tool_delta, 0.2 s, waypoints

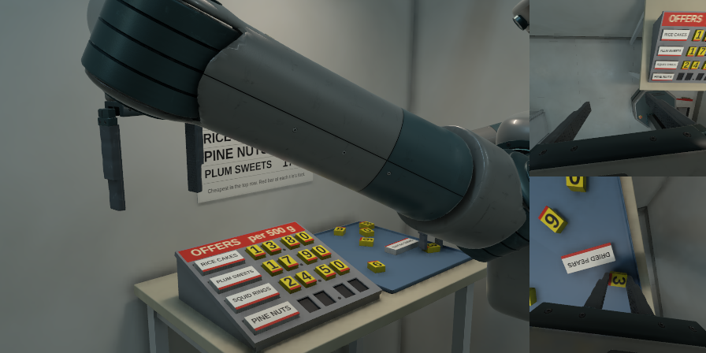R 461 485 1368, 0 100 0, 96 0 28, 39. L -162 174 740, 0 100 0, 68 0 73, 128. Base. Camera 510, 0 20 98, 100 2 0

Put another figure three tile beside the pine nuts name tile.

R497495477500500498495 L500499500500500500500 B500500500
